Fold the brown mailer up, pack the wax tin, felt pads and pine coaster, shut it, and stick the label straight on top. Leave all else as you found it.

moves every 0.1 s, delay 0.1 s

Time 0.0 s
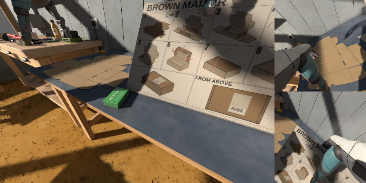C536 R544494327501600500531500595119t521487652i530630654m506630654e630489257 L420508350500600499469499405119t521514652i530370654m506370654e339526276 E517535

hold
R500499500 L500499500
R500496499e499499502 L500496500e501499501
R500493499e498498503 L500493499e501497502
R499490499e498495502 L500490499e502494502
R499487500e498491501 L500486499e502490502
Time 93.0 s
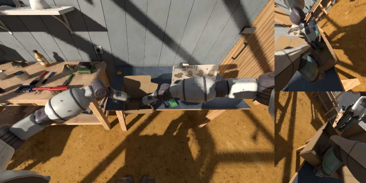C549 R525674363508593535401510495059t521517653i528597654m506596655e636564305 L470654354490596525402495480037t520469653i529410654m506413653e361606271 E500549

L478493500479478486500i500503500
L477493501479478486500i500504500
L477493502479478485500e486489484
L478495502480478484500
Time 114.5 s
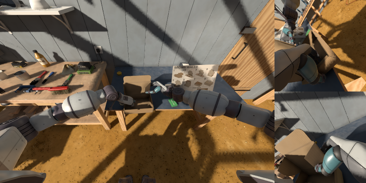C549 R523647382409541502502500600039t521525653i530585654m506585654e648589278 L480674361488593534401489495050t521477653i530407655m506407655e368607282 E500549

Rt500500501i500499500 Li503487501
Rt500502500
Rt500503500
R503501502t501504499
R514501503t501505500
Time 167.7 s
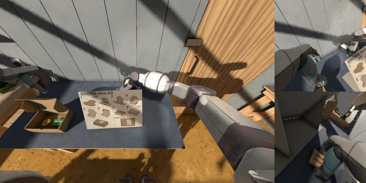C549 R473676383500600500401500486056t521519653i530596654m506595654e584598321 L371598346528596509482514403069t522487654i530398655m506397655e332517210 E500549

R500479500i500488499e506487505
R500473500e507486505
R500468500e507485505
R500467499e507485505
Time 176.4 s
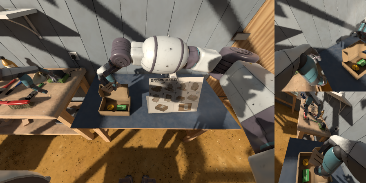C549 R458601345500600500418500558055t522519653i530595655m506594654e596555330 L371598346528596509482514403069t522487654i530398655m506397655e332517209 E500549

R495541487501526500500
R497548493500526500500e476533500
R498552497500527499500e474536498
R499553498501527499500e473538496
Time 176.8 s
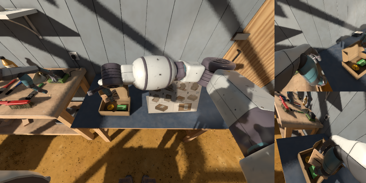C549 R456618339499600499447500585055t522519653i530595655m506594654e586567332 L371598346528596509482514403069t522487654i530398655m506397655e332517209 E500549

R499555497501526499500e473541494
R499553498501525499500e473540492
R499546505500522499500e477534492
R500538514500518499500e483525493
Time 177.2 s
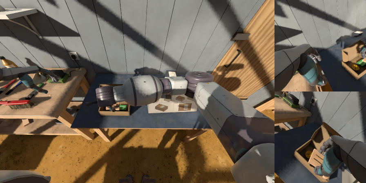C549 R455641338499600500484500599055t522519653i530595655m506594654e575584329 L371598346528596508482514403069t522487654i530398655m506397655e332517210 E500549

R501528525500511499500e491513496
R501518533e497503499
R502519531501501499500e500502498
R501526522e500507496
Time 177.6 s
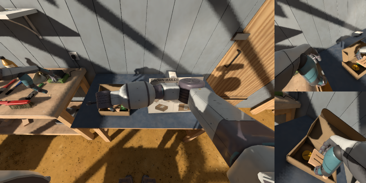C549 R455653348500600500502500600055t522519654i530595655m506594654e571591327 L371598346528596509482514403069t522487654i530398655m506397655e332517209 E500549

R500529513500500500500t500517497e500511495
R501529506e500512495
R501526502e500511495
R500519500t500513499i500493499m501494499e500508496
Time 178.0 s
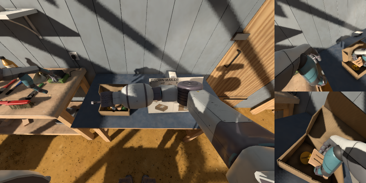C549 R455665355501600499502500600055t521519653i530595655m506594654e570594326 L371598346528596509482514403069t522487654i530398655m506397655e332517210 E500549

R500511500t500504500i500498500m500498500
Rt500499500i500501500m500501500
hold
Ri500501500m500501500
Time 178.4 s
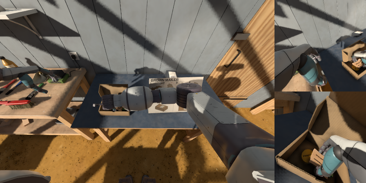C549 R455670355500600500502500600058t521517653i530596655m506595655e570597325 L371598346528596509482514403069t522487654i530398655m506397655e332517210 E500549

Rt501500500i500501500m500501500
Rt500497500i500503500m500503500
Rt500494500i500508500m500508500
Rt500494500i500506500
Rt500498500
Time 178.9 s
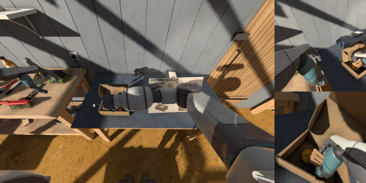C549 R455670355500600500502500600064t521515653i530599655m506598655e570597325 L371598346528596509482514403069t522487654i530398655m506397655e332517209 E500549

Rm500501500
hold
Rt500501500
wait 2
R500481499 L508517512497502495500t500497500i500503500m500504500
R500463496e504484507 L516534524495504490500t500495500i500505500m500505500
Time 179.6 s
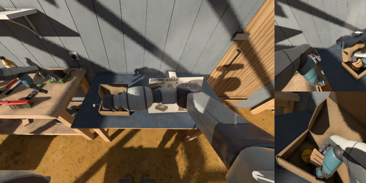C549 R455669355500600500502500600070t521513653i530603655m506603655e570597325 L371598347528596508482514403069t522487654i530398655m506397655e332517210 E500549

R499461488e503484508 L519543531494505488500m500505500
R499468477500500500500e501490505 L519541532494505488500t500496500i500504500m500504500
R500474464e499496502 L520541530493505488500t500499500i500501500m500501500
R502474457501500501500t500502500i500499500m500498500e499498500 L521538528494504488500t500494499i500505499m500503499
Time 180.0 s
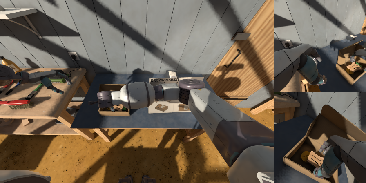C549 R456654347500600500502500600070t521513653i530603655m506603655e572591326 L381616358546589496477508403059t522482654i530403655m506403655e329540225 E500549

R506470459504500503500t500505500i500496500m500495500e504498500 L521539528494504488500t500499500i500501500m500501500
R511464466506500504500m500495500e510494502 L520541528494505488500t500496500i500504500m500502500
R514458475507499506500t500504500i500496500m500495500e514489503 L520541529494504488500t500501500i500498500m500499500
R515455482508499507500t500504500i500495500m500496500e516486503 L521541530494504489500
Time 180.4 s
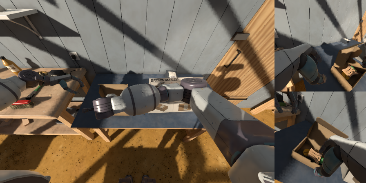C549 R458639332494599508502492600062t521517653i530600655m506598655e573590327 L390633371561578484471503404053t522479653i530406655m506405655e333566244 E500549

R514456491508499506500t500504500i500495500e515484503 L523539529494506490500i500498500m500499500
R511460501507500505500t500502500i500498500e513482504 L527536527495507490500
R507465515505500504500t500508499i500495499m500496499 L530532526495509491500
R503469526t500501500i500499500m500499500 L534530525495511492500
